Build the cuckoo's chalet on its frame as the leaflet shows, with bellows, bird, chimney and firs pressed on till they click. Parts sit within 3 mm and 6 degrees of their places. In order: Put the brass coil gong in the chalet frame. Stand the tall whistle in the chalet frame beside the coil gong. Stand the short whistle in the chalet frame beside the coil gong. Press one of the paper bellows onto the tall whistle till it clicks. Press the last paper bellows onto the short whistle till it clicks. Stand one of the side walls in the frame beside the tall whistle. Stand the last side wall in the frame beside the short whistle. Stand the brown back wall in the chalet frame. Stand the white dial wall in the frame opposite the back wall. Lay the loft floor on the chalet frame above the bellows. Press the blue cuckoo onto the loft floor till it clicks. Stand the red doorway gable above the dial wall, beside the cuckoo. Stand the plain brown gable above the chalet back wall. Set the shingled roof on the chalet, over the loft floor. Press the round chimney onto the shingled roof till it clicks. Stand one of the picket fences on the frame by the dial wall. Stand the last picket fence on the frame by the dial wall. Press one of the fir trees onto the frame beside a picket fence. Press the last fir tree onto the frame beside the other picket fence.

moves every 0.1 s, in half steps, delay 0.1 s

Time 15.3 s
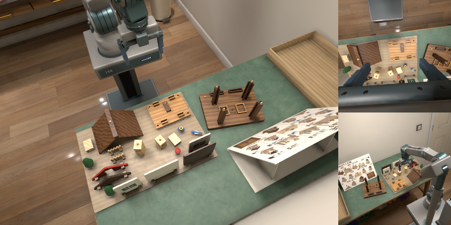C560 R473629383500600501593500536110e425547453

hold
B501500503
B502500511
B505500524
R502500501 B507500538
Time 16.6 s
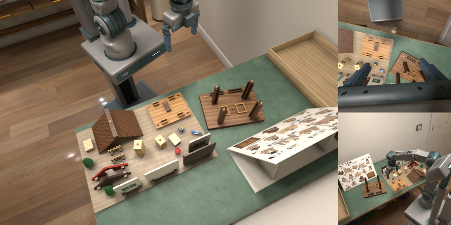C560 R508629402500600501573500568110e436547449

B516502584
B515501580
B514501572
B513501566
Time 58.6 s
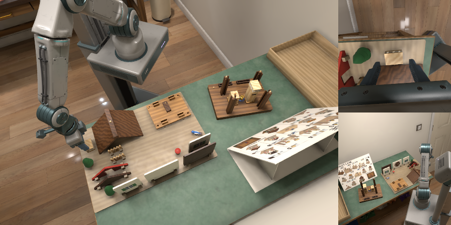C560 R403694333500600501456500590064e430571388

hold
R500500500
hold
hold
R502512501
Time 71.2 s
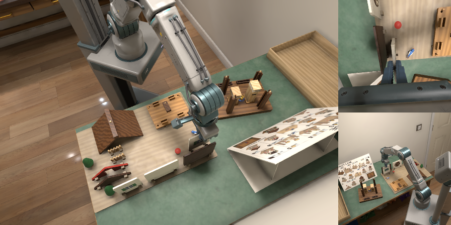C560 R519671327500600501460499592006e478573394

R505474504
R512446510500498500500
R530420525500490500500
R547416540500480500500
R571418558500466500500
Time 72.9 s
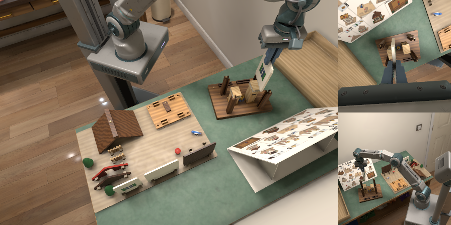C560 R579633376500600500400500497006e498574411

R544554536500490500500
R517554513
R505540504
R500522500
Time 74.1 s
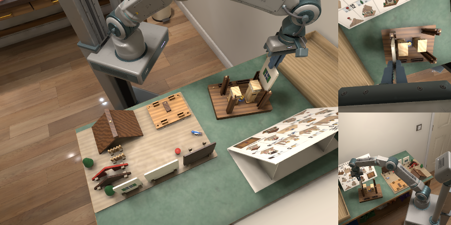C560 R589653385499600501401499486006e507581412

R500584500
R500582500e514518496
R500576500
R499558502501500498500
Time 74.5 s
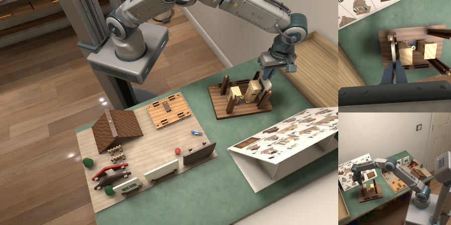C560 R589670385499600501401499486006e509585410

R499540502
R499518502
hold
hold
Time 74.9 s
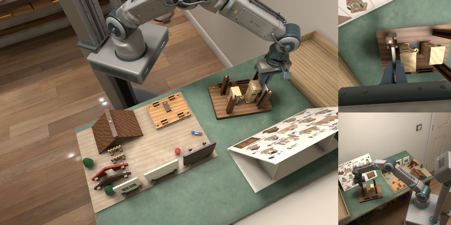C560 R589677385500600501401500486006e511587410

R500502500500500500510
R500502500500500500506
hold
hold
R498484499
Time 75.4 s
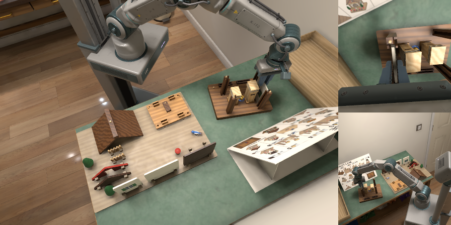C560 R589677385500600501401500486012e511587410

R496460499
R481444486500502500500
R454446466500508500500
R423464442500514500500
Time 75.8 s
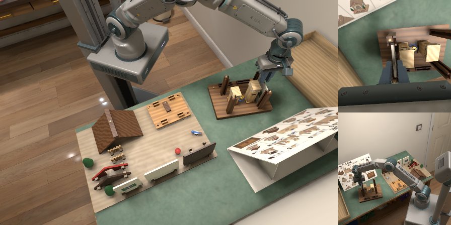C560 R588671385500600501401500487012e508584410

R402480428500520500500
R393492423501524502500
R392498421501526502500
R392500421500528500500
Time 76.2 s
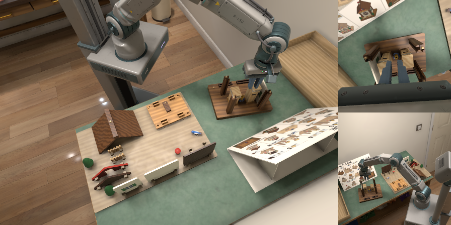C560 R570666372500600501400500499012e496575407

R390500420500530500500
R389498422500532500500
R392498421499534502500
R390500420499536502511
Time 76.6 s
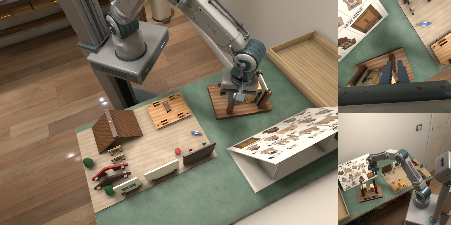C560 R548666356500600501402500520012e484570403

R390498420500538500500
R390500420500538500500
R390500420500538500500
R392500421499536502500
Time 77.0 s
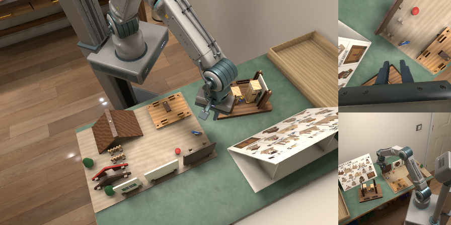C560 R526666340500600501410500544023e475567400

R392498421499536502500
R391498423500536500500
R390500420500536500500
R390500420500536500500
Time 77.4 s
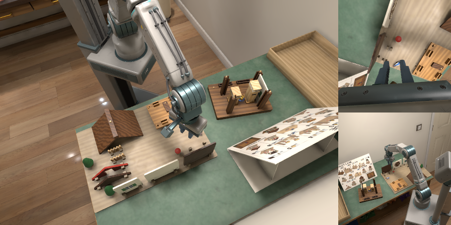C560 R504665325500600501424499565023e468568395

R390500420499534502500
R392498421500532500500
R392498421500530500500
R391500423500528500500
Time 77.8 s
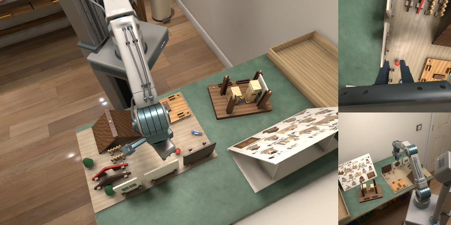C560 R483665309500600501442499581023e461573387

R394502426499524502500
R403510431498520501500
R419522441498514499500
R443532459500510500500
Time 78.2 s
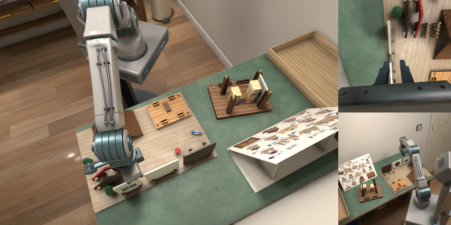C560 R462666294500600501457499590023e453581378

R467540478
R488534490
R497520497
hold
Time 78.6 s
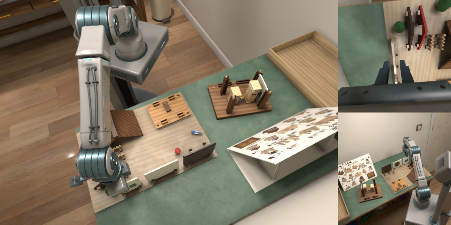C560 R453673289500600501461499592023e450588372

hold
hold
hold
R501510502498500499500
R501524502
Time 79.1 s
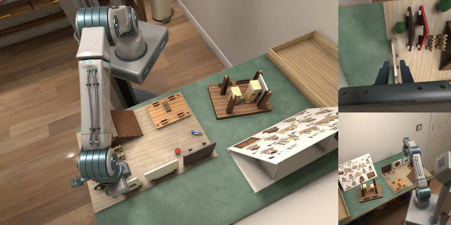C560 R453673288500600501461499592023e450588372

R502536501
R500540500e507516490
R500534500
R500524500
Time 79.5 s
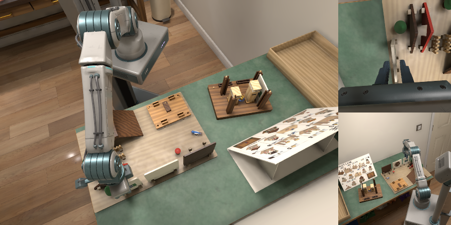C560 R453681289500600500461500592023e450590371

R502512501
hold
hold
R500498500500500500477
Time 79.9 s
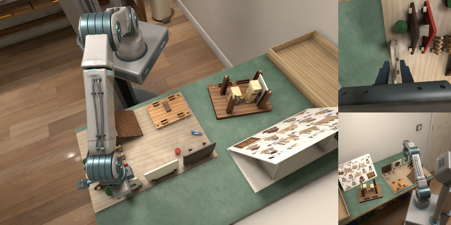C560 R454683289500600500461500592023e451591370

hold
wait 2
R500498500
R500484500
R500466500
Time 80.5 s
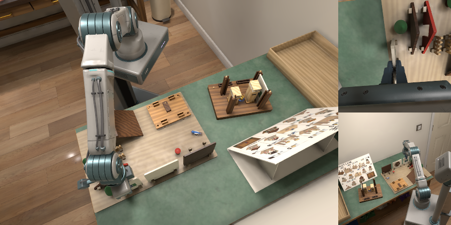C560 R454683289500600500461500592006e451591370

R500454500
R499458502
R500472500
hold
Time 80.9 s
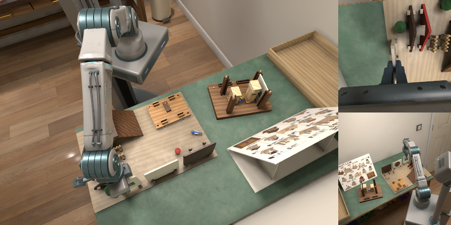C560 R454675289500600500461500592006e451589372

hold
hold
hold
R500472500
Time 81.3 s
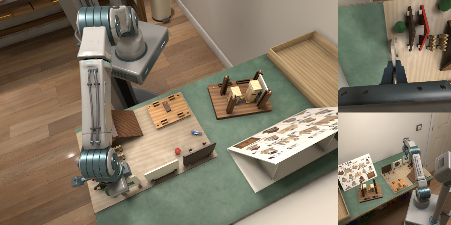C560 R454674289500600500461500592006e451588372

R500442500
R499410502
R504398507
R525392522500496500500
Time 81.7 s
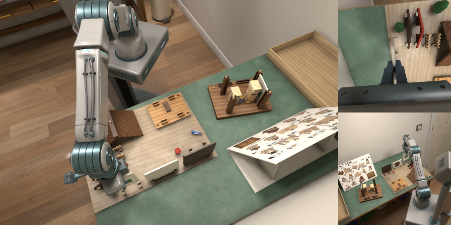C560 R454662289500600500461500592006e450585374

R550396543500490500500
R576418570500482500500
R588444584500474500500
R597468590502468501500
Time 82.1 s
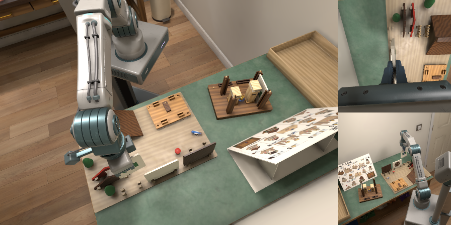C560 R464643298500600500453500588006e453575383

R601480591502464501500
R604490594502460501500
R604494594500456500500
R602496594500454500500
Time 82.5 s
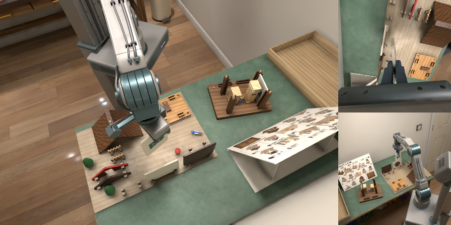C560 R484640317500600500432500573006e458564397

R602496594502454501500
R602496594502454501500
R602496594502454501500
R602496594501454498500
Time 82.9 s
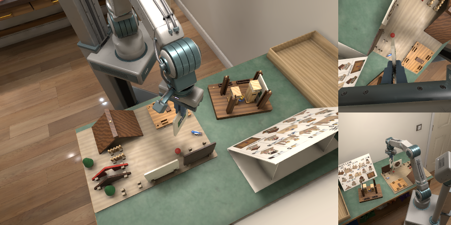C560 R505639335499600500412499548006e462559408

R602498594501454498500
R602498594500454500500
R602498594500456500500
R604496594500460500500
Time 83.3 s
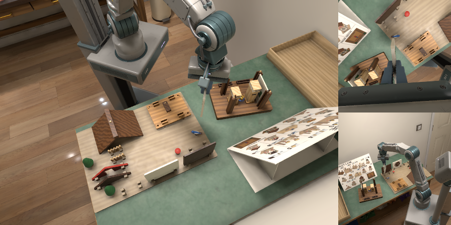C560 R525639354499600500402499518006e466557414

R602498594500464500500
R597502590502470501500
R589508582502474501500
R571522564501482498500
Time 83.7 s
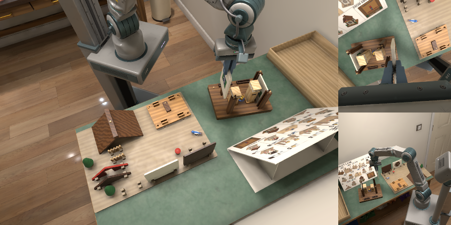C560 R545639372499600501400499494006e473558417

R549536545501488498500
R526542526
R510536509500498500500
R502522501
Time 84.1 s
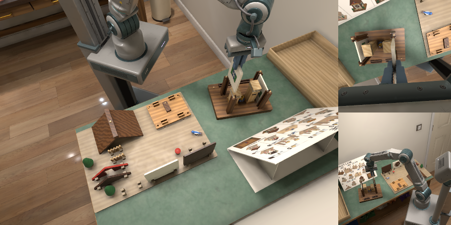C560 R554646380499600501401499486006e479560417

R498508499
hold
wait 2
R500516500
R500538500
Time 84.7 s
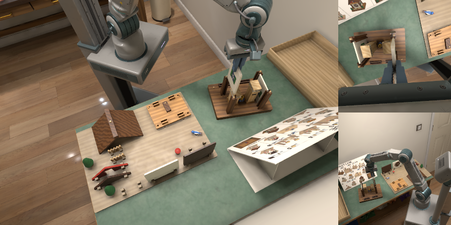C560 R554648380499600500401499486006e480561416

R499562502
R499576502
R499582502
R500586500
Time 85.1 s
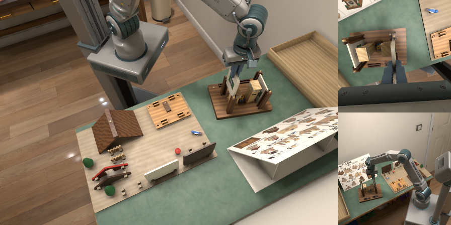C560 R554658380499600500401499486006e482563414

R500582500
R500576500
R498558499
R498538499
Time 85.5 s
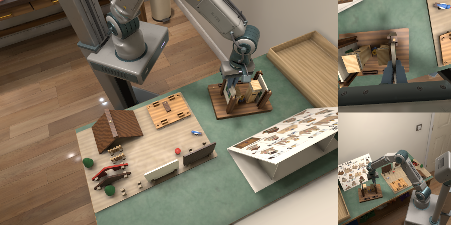C560 R554675380499600500401499486006e487568410

R500518500
hold
R499502502
hold
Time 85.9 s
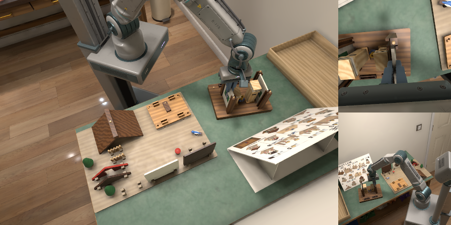C560 R554680380499600500401499486006e489570408

hold
R500502500500500500510
R500502500500500500506
hold
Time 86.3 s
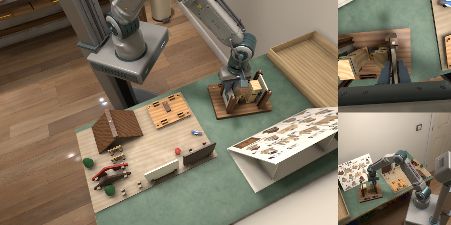C560 R554680380499600500401499486015e489569408

hold
R498484499
R499460498
R489440480500508500500
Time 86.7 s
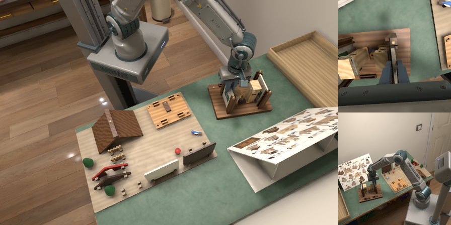C560 R554678380499600500401499486012e489569408

R473438451500520500500
R455450416500538500500
R443468394502556501500
R438484384502570501511
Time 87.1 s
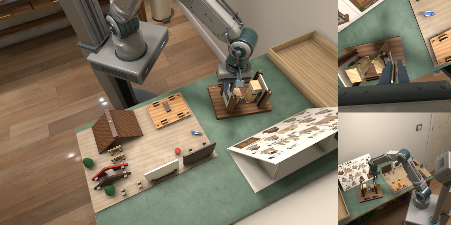C560 R548667369499600500400499504012e483566409

R434494381500578500500
R436496382500582500500
R436494382500584500500
R436496382500580500500
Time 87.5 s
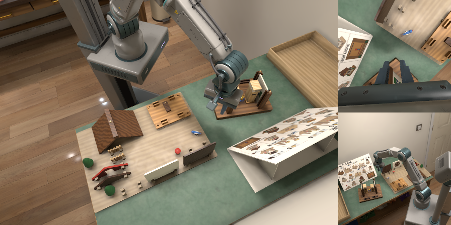C560 R535665346500600501417499555023e480568403

R436498384498574499500
R441506394498562499500
R449516408500548500500
R463530433500530500500
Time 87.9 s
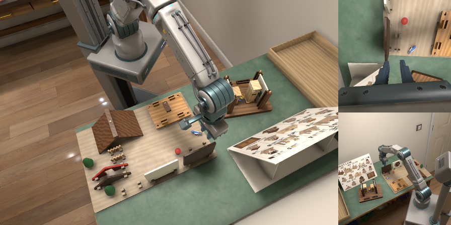C560 R523665324500600501452499588023e479574394

R478540460
R492534485
R499518498
hold
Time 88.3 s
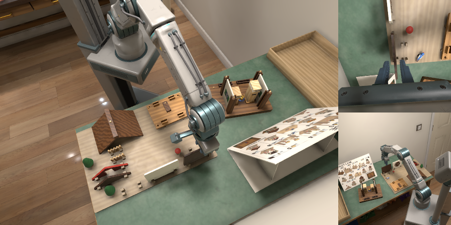C560 R519672316500600501460499592023e479580387

R500500500
hold
R500502500
R500512500500502500500
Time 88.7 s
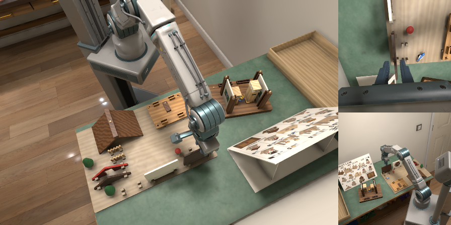C560 R519672316500600501460499592023e479580387

R499526502
R499540502
R500546500
R500540500
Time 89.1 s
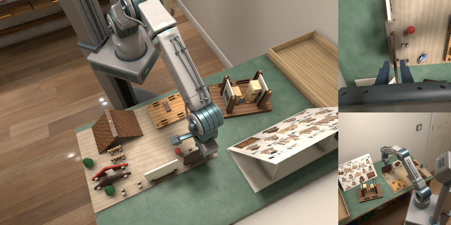C560 R519678317500600501461499592023e480581386

R500526500
R499512502
hold
hold
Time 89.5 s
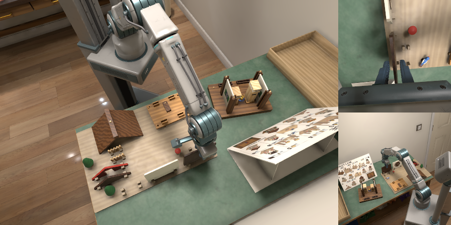C560 R519683317500600501461499592023e480584384

R500500500500500500477
hold
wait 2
R500498500
R500484500
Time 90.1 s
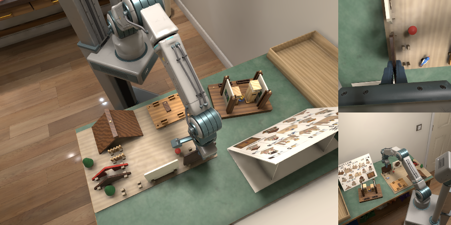C560 R519683317500600501461499592006e480584384

R500466500
R500454500
R500456500
R500472500
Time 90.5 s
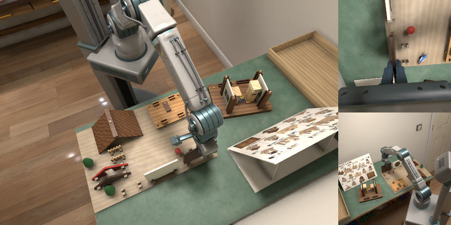C560 R519677317501600501461500592006e480582386

hold
R500500500
hold
hold
R506476508
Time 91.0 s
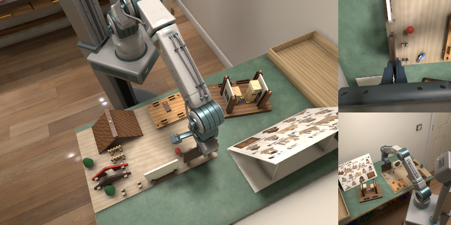C560 R519674316500600501461499592006e479581386

R516454517
R536438535500504500500
R552442552500506500500e523472544
R572448569500510500500e529472552
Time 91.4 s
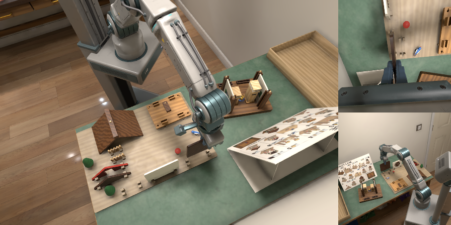C560 R523666321501600501463499593006e479577390

R583452582500512500500
R587452588499514502500
R587452588500514500500
R587454588502516501500
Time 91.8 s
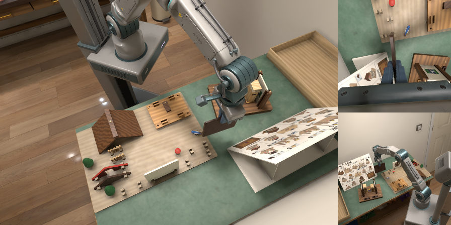C560 R539656337500600500470500596006e485572401

R588454586502516501500
R588454586502514501500
R588456586500514500500
R582462584500512500500
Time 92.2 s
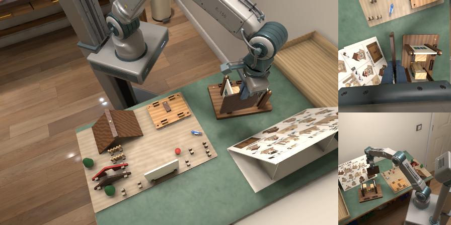C560 R557647354500600501480499598006e492570409

R576472576500510500500
R561494561
R546516544501504498500
R524530524
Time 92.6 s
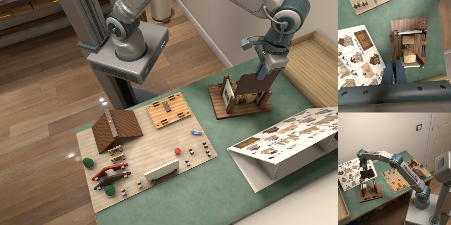C560 R571643368499600501486499599006e498572415

R510532509
R502520501
hold
hold
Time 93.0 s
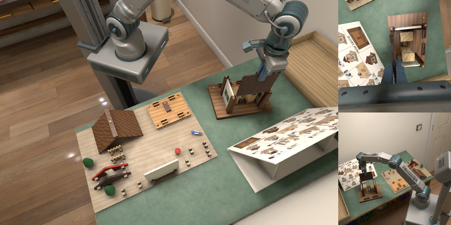C560 R573648370500600501487499599006e500573416

hold
R498516501
R498536501
R499560502500498500500
R500574500
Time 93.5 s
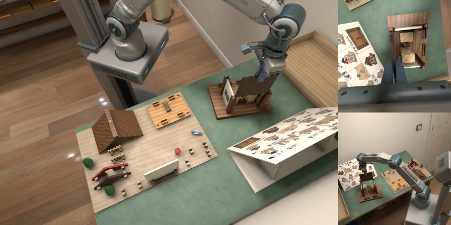C560 R573651370500600501487499599006e501574416

R500584500
R500584500
R500580500
R500574500
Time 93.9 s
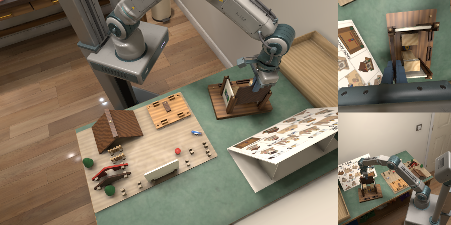C560 R573667370500600501486499599006e504577414

R500558500
R500538500
R499518502
R498506501
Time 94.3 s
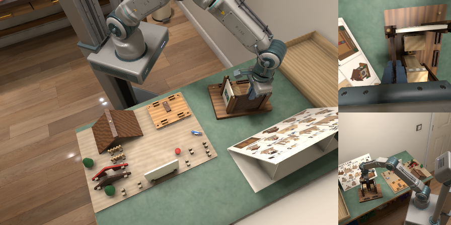C560 R573679370500600501486499599006e507581412

hold
hold
R500502500500500500510
R500502500500500500506
hold
